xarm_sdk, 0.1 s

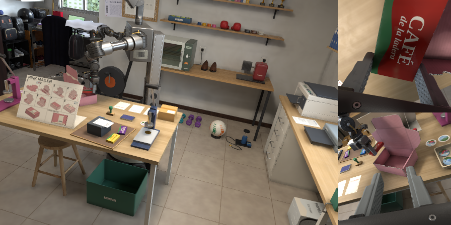R 412 -300 367, 34 87 -35, 89 -42 -19, 34. L 418 214 128, 7 -7 -100, 34 -94 9, 58. Base. Camera 413 2226 914, -28 -86 -42, -96 25 13
right.set_servo_cartesian([412.4, -300.2, 366.7, -151.3, -66.3, 37.9])
right.set_gripper_position(262)
left.set_servo_cartesian([417.7, 213.9, 128.4, 175.0, -2.6, 20.3])
left.set_gripper_position(445)
base.move(0.0, 0.0, 0.0)

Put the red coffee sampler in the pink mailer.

right.set_servo_cartesian([411.7, -300.1, 366.9, -151.3, -66.3, 37.9])
left.set_servo_cartesian([439.9, 157.8, 113.3, 179.0, -0.6, 26.3])
left.set_gripper_position(400)
